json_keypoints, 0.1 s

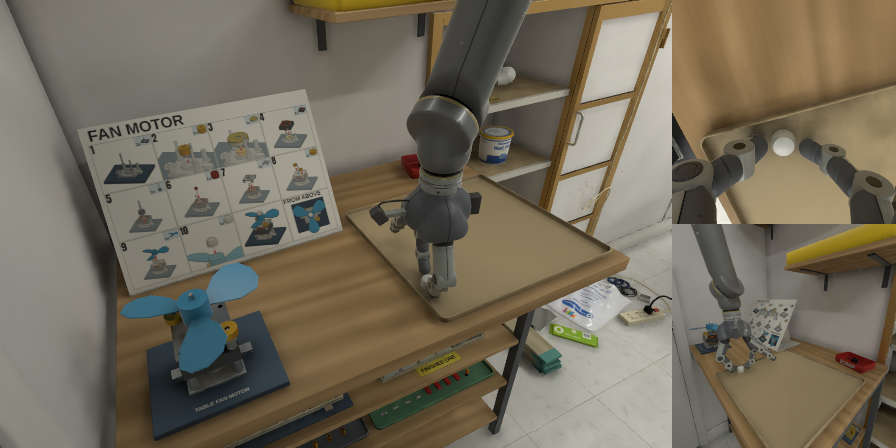R 548 122 30, 5 -2 -100, 95 -30 5, 31, tips 0 -29 176, 30 125 157, 0 26 178, -30 124 157. Base. Camera 117 463 488, 78 -32 -55, -41 -91 -5
{"arm": {"points": [542.5, 124.9, 149.4, 523.8, 130.2, 28.3, 572.7, 114.6, 30.9], "thumb": [0.0, -29.0, 176.0], "index": [30.3, 124.9, 156.6], "middle": [0.0, 25.8, 178.0], "ring": [-30.3, 124.4, 157.4]}, "base": [0.0, 0.0, 0.000]}

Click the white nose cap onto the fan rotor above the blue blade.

{"arm": {"points": [542.5, 124.3, 149.1, 528.1, 129.2, 28.2, 568.8, 116.1, 30.4], "thumb": [0.0, -23.9, 176.0], "index": [30.3, 125.0, 156.5], "middle": [0.0, 20.8, 178.0], "ring": [-30.3, 123.7, 158.1]}}
